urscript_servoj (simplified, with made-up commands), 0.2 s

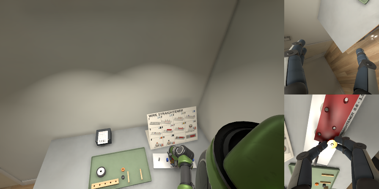R joints 46 -7 86 33 -53 123, 371 -455 858, -2 0 -100, -100 5 2, 16, tips 0 -18 145, 12 15 146, -12 17 146. L joints 10 -25 138 0 -105 0, 401 277 1104, 73 13 -67, -66 -12 -74, 126, tips 0 75 145, 12 -74 147, -12 -74 147. Torso joints 821. Base. Camera 106 -45 1838, 67 -39 -63, -51 -86 0
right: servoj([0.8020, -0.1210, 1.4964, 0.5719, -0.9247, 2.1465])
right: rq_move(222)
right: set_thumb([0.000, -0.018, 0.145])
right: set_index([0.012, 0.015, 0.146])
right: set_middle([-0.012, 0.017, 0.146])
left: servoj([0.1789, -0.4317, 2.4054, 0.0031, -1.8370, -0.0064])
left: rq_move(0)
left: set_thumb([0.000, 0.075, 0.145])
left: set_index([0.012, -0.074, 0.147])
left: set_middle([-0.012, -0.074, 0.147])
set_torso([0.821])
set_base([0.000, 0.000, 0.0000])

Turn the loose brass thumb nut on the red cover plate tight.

right: servoj([0.7121, -0.1665, 1.5391, 0.2045, -0.6967, 2.8107])
right: rq_move(252)
right: set_thumb([0.000, -0.010, 0.142])
right: set_index([0.012, 0.011, 0.144])
right: set_middle([-0.012, 0.011, 0.144])
left: servoj([0.1805, -0.4325, 2.4058, 0.0039, -1.8363, -0.0079])
